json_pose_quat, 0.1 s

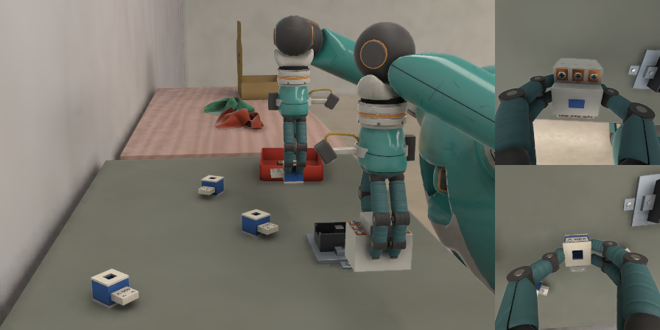R 441 59 952, 0 1 -100, 0 100 1, 29, tips 0 -23 145, 12 23 146, -12 23 146. L 366 431 949, -1 2 -100, 5 -100 -2, 47, tips 0 32 145, 12 -32 146, -12 -32 146. Base. Camera 543 1149 1237, -1 -97 -26, -100 2 -1
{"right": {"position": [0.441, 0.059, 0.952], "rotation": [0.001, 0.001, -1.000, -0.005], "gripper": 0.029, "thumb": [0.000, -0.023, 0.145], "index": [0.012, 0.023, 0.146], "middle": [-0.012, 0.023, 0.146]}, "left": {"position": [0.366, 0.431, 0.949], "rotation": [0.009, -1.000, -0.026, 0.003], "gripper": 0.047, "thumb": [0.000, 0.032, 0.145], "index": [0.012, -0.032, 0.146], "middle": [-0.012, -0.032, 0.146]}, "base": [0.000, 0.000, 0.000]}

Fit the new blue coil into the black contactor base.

{"right": {"position": [0.425, 0.108, 0.952], "rotation": [0.001, 0.010, -1.000, -0.005], "gripper": 0.015, "thumb": [0.000, -0.003, 0.137], "index": [0.012, 0.006, 0.141], "middle": [-0.012, 0.006, 0.141]}, "left": {"rotation": [0.009, -1.000, -0.026, 0.002], "gripper": 0.032, "thumb": [0.000, 0.001, 0.134], "index": [0.012, -0.006, 0.138], "middle": [-0.012, -0.006, 0.139]}}
